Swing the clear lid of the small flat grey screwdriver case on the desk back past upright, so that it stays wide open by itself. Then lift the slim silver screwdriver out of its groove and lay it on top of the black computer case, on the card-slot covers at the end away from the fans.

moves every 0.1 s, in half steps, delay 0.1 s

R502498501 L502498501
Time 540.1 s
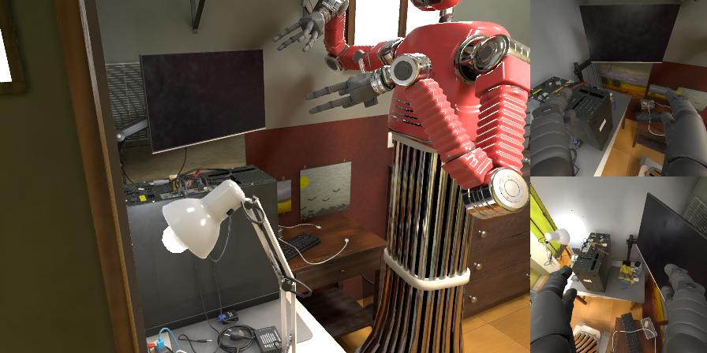C518 R516503623429556457446497584126t518426647i518574647m482574647r482426647e574519712 L537540529432536564569503572126t518574647i518426647m482426647r482574647e617583461

hold
hold
hold
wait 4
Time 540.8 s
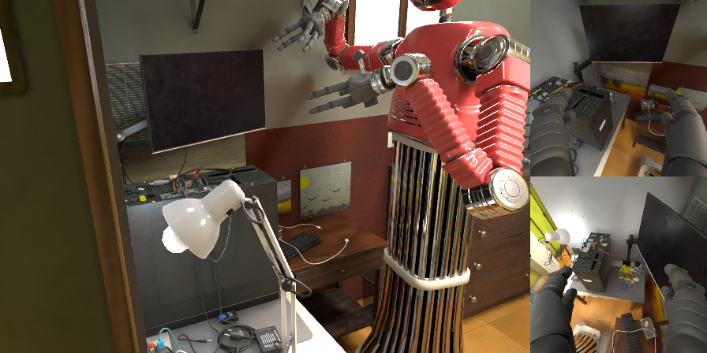C518 R517503623429556457446497584126t518426647i518574647m482574647r482426647e574519713 L537541529432536564569503572126t518574647i518426647m482426647r482574647e617583461

hold
hold
hold
hold
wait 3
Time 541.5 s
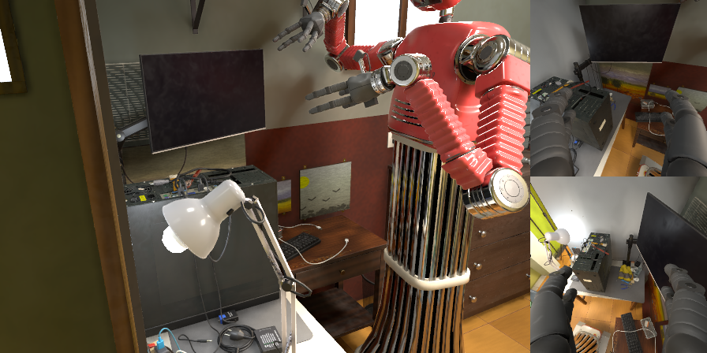C518 R517503623429556457446497584126t518426647i518574647m482574647r482426647e574519713 L537541529432536564569503572126t518574647i518426647m482426647r482574647e617583461

hold
hold
hold
R501496498
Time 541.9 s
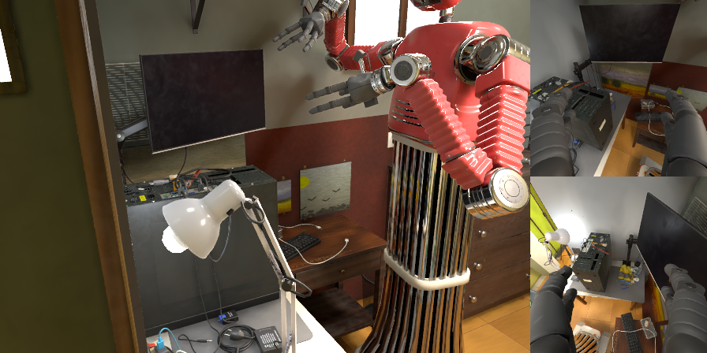C518 R517503623429556457446497584126t518426647i518574647m482574647r482426647e574519713 L537541529432536564569503572126t518574647i518426647m482426647r482574647e617583461

R496498496494506495500t500504500i500496500m500496500r500504500 L502496496503496495500t500496500i500504500m500504500r500496500
R489500495487514489500t500507500i500493500m500493500r500507500 L502492492506492487500t500493500i500508500m500508500r500492500
R483500494479520483500t500510500i500490500m500490500r500510500 L501490489508488479500t500490500i500510500m500510500r500490500
R479500492473528478500t500510500i500490500m500490500r500510500 L502490487511484472500t500489500i500510500m500510500r500490500
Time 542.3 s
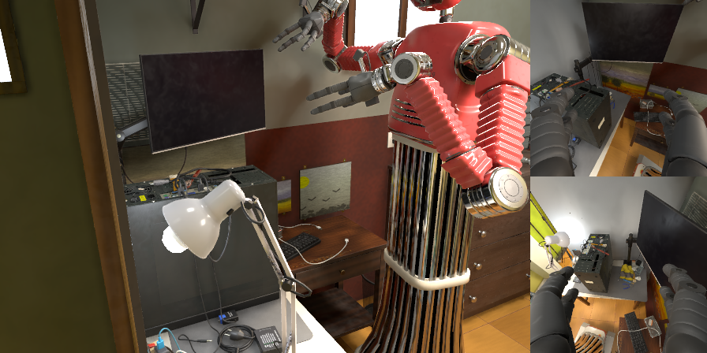C518 R515503622429556458450503587124t518430647i518570647m482570647r482430647e570520711 L537540528432538563567499574124t518570647i518430647m482430647r482570647e616583460

R474502489467536472500t500509500i500490500m500490500r500510500 L505486485514478467500t500491500i500510500m500510500r500490500
R469504487462542468500t500507500i500489500m500489500r500511500 L507484481516474463500t500493500i500511500m500511500r500489500
R467504486459546466500t500505500i500489500m500489500r500511500 L510484480518470460500t500495500i500511500m500511500r500489500
R467504486459548466500t500505500i500489500m500489500r500511500 L510484480518466460500t500495500i500511500m500511500r500489500e453468495
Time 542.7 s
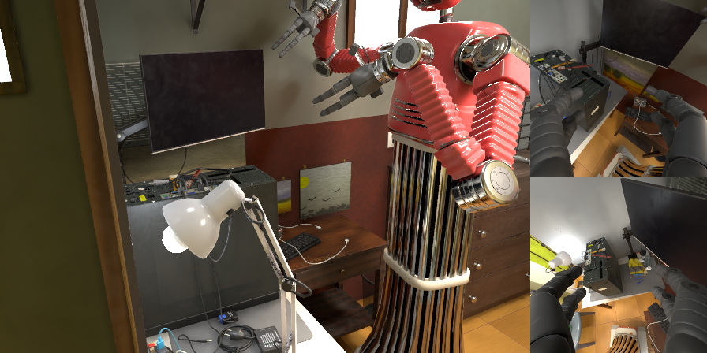C518 R510504620431561461477533592099t518442647i518557647m482557647r482443647e559523703 L538538524433548556552476582100t518558647i518443647m482443647r482557647e609577458

R468504489460548469500t500506499i500489498m500489498r500511498 L509484482516466463500t500494500i500511498m500511498r500489498e459462489
R468504489460550469500t500507500i500489494m500489494r500511494e469496472 L509484482515466465500t500493499i500511494m500511494r500489494e472444466
R469504487459550471500t500508500i500496499m500496499r500504499e476488477 L510484480515464465500t500492499i500505498m500505498r500495498e485428450
R470502485460550472500t500509498i500497496m500497496r500503496e480484481 L510484480517462466500t500491497i500503496m500503496r500497496e492422449
